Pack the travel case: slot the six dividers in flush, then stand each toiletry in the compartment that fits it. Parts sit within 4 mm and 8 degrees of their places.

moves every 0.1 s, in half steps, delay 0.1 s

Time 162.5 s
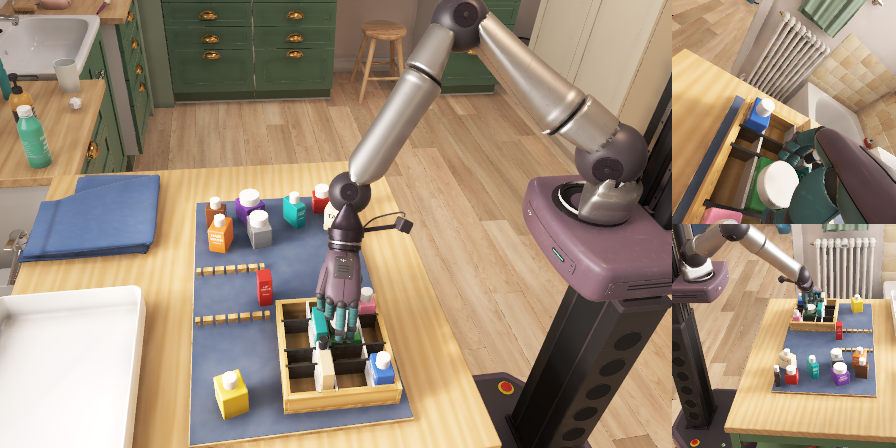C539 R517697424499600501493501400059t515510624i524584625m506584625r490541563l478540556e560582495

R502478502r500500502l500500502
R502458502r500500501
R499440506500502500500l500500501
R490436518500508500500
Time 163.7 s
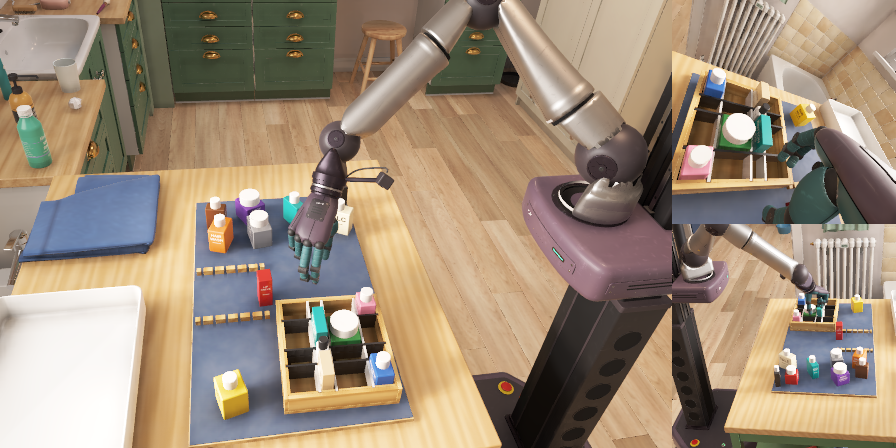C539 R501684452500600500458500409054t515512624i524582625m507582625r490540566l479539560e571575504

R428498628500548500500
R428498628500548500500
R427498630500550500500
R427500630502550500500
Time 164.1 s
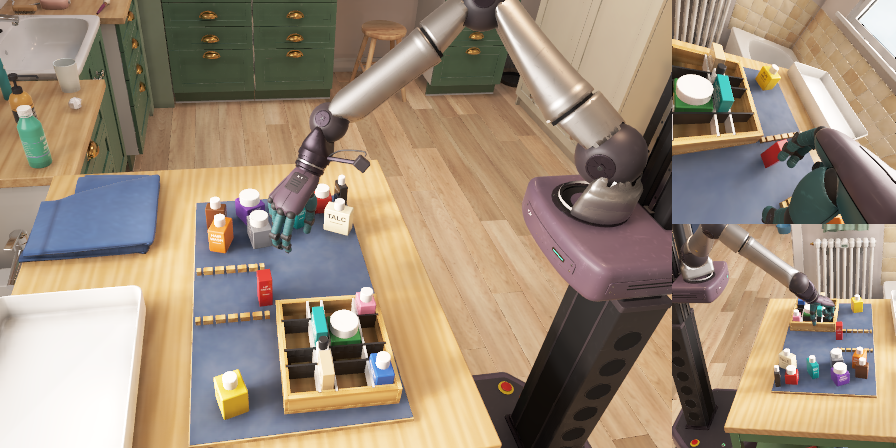C539 R489684473500600500436500423055t515512624i524582625m506582625r490540566l479539560e571577507

R428500628502550500500
R428498628502548502500
R428498626500548502500
R430498629500548502500
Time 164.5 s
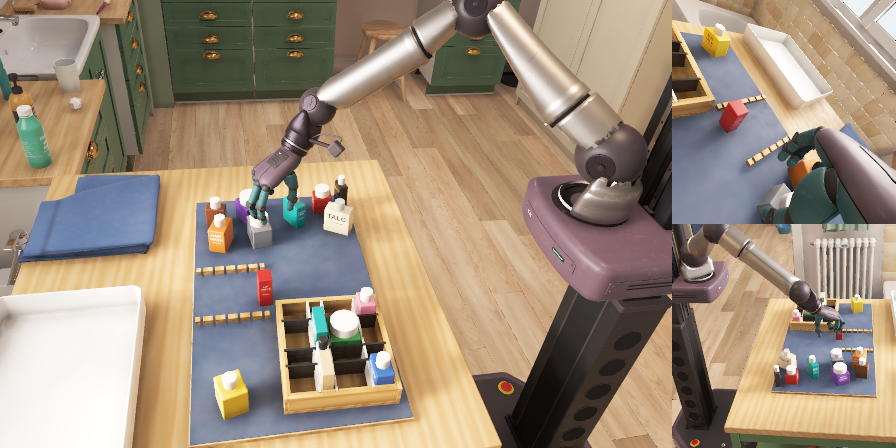C539 R478684491501600500419500441055t515512624i524582625m506582625r490540566l479539560e570580508

R430498627500548500500
R433504619502546500500
R440514604502540500500
R453520580502532502500
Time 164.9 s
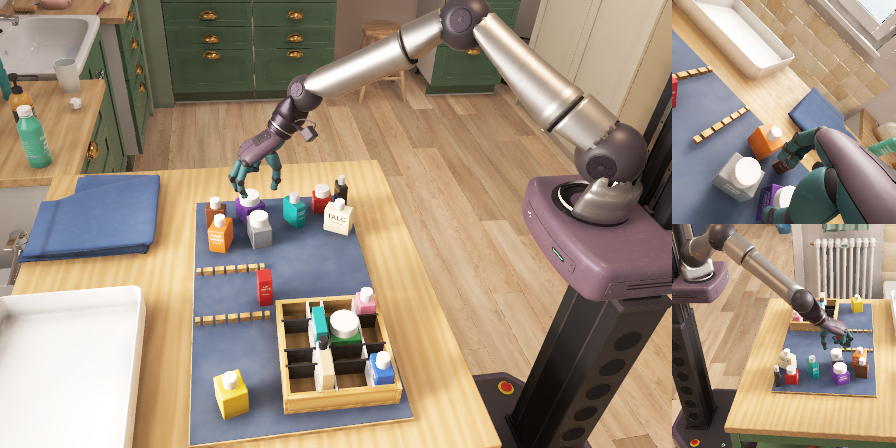C539 R466685513501600499406501466055t515512624i524582625m506582625r490540566l479539560e564588508

R468522559502522502500
R481516533502514502500
hold
hold
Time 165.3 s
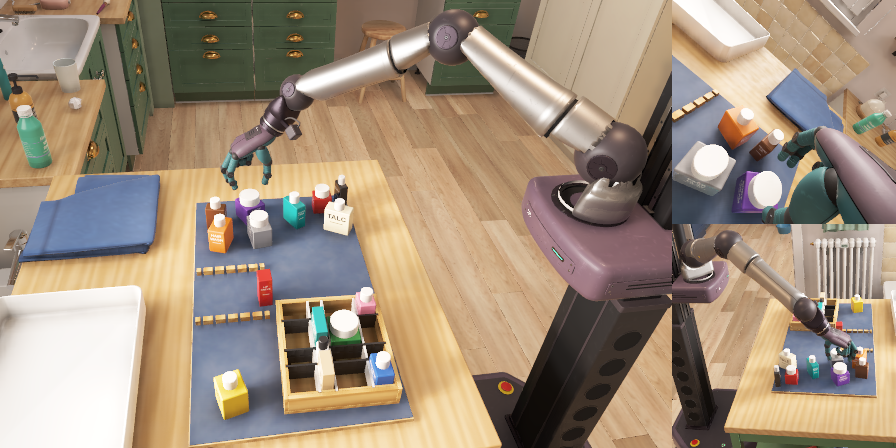C539 R461688520500600500403500476055t515512624i524582625m506582625r490540566l479539560e561594508

R502500500
R502498498500500500500
hold
R502498498
R502500498
R502518498
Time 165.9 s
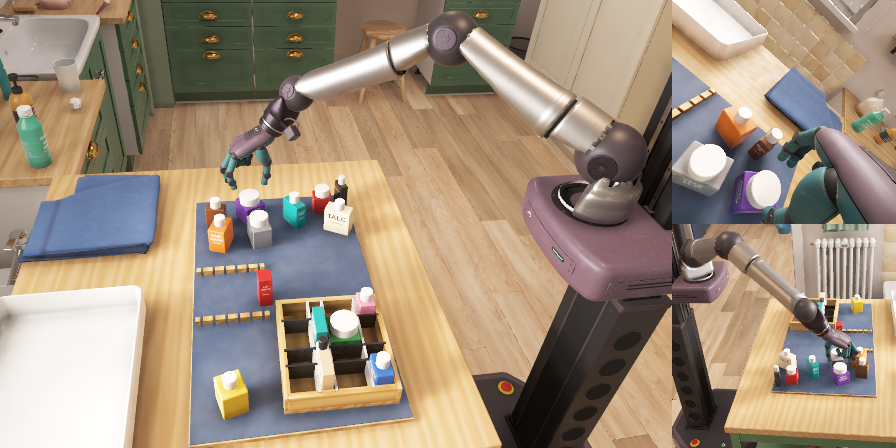C539 R461689520500600500403500476055t515512624i524582625m506582625r490540566l479539560e561594508

R502536498
R502548498
R502546498
R504534499
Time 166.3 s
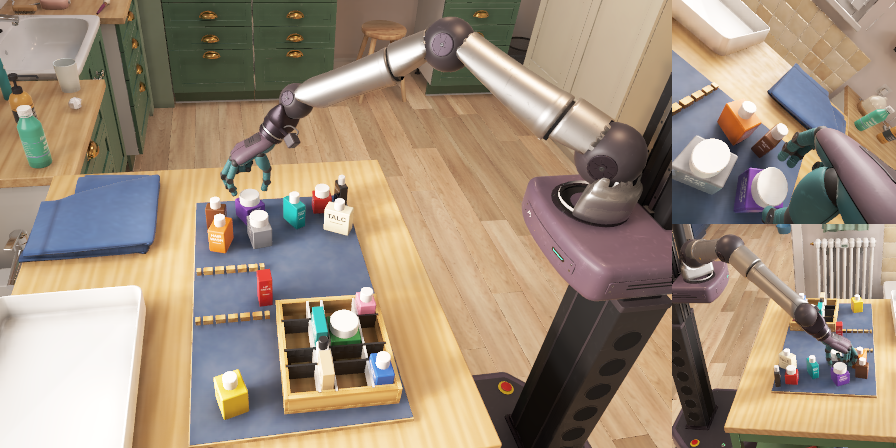C539 R461695520500600500403500476055t515512624i524582625m506582625r490540566l479539560e560598508

R502522498t500505500i500495500m500495500
R502512498t500512500i500488500m500488500
R502506498t500512500i500488500m500488500
Rt500504500i500499500m500499500l500500499
